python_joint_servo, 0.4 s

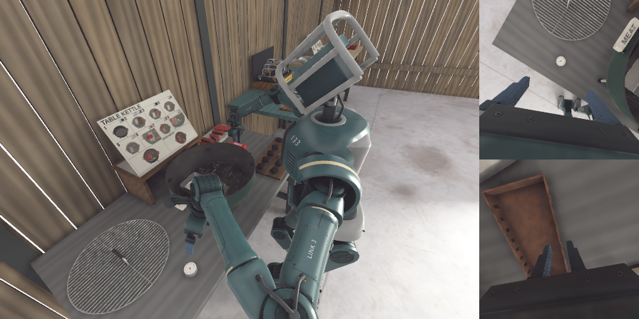R joints 86 62 -120 62 -74 60 25, 470 -531 67, 0 0 -100, -48 -88 0, 30. L joints 99 78 -87 130 -95 87 -128, 390 304 300, 30 0 -95, -1 -100 0, 110. Torso joints 386. Base. Camera 150 637 856, 21 -77 -61, -98 -21 -7
right.servo_j([1.501, 1.084, -2.090, 1.080, -1.297, 1.050, 0.433])
right.gripper.move(0.030)
left.servo_j([1.732, 1.366, -1.524, 2.274, -1.656, 1.517, -2.240])
left.gripper.move(0.110)
torso.move(0.386)
base.move(0.000, 0.000, 0.000)

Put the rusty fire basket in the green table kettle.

right.servo_j([1.415, 1.045, -2.077, 1.015, -1.264, 0.991, 0.402])
